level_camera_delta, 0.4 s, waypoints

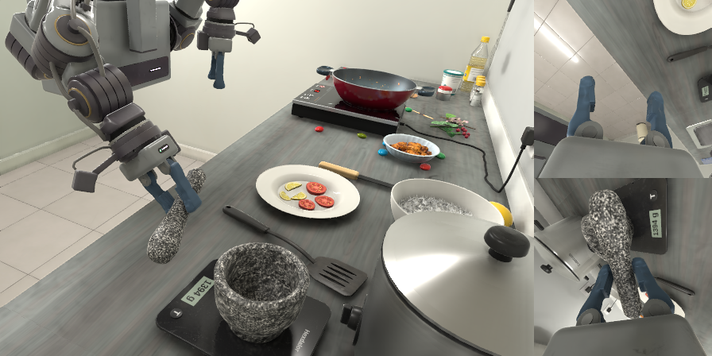R -90 296 448, 61 76 -21, -66 64 40, 25. L -93 227 865, -3 100 -5, 26 -4 -96, 72. Base. Camera 468, 5 48 88, 100 -10 0

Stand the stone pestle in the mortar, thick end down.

R558462489540528467475 L500500500 B500500500
